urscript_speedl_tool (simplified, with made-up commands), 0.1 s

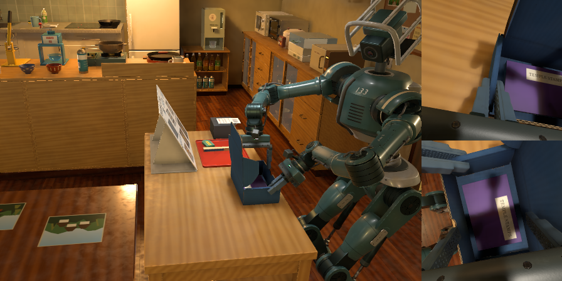R 184 675 1318, 3 95 -30, -99 -2 -16, 104. L 235 709 1204, -72 68 -12, -16 0 99, 9. Base. Camera 847, 1 40 92, 100 -3 0

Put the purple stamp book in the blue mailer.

right: speedl(in_tool([-0.033, -0.025, -0.022, -0.06, 0.00, 0.17]), a=5)
right: rq_move(107)
left: speedl(in_tool([0.000, 0.000, 0.000, 0.00, 0.00, 0.00]), a=5)
left: rq_move(240)
set_base([0.000, 0.000, 0.00])
